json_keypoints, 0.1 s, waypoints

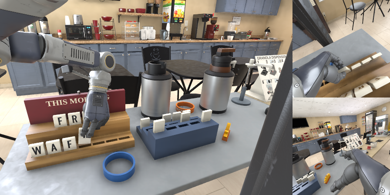R 299 -304 1049, 52 62 -58, 85 -45 28, 96, tips 15 -12 123, 21 106 124, 4 106 125, -13 107 122, -28 104 102. L 303 376 847, 5 37 -93, 86 46 24, 8, tips 15 -35 124, 23 -58 126, 6 -58 125, -10 -42 56, -22 -41 51. Base. Camera -141 107 1173, 91 14 -39, 16 -99 2
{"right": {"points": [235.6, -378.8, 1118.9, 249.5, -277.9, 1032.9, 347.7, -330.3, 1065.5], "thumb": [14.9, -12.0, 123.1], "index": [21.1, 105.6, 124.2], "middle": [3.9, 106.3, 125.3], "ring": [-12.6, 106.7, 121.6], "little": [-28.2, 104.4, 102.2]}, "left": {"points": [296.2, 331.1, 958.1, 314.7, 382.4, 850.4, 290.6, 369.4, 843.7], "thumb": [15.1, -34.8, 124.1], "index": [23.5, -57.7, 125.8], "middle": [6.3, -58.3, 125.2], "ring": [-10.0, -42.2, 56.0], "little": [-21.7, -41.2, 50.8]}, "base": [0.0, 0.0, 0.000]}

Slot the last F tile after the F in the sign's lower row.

{"right": {"points": [235.6, -379.4, 1118.5, 249.6, -278.4, 1032.6, 347.8, -330.9, 1065.3]}, "left": {"points": [294.9, 330.7, 952.2, 309.2, 380.2, 843.4, 292.1, 371.0, 838.7], "thumb": [16.2, -45.6, 120.6], "index": [22.2, -50.9, 123.5], "middle": [5.9, -52.8, 122.6], "ring": [-10.2, -42.4, 56.0], "little": [-20.8, -40.3, 51.4]}, "base": [0.3, -0.3, 0.000]}
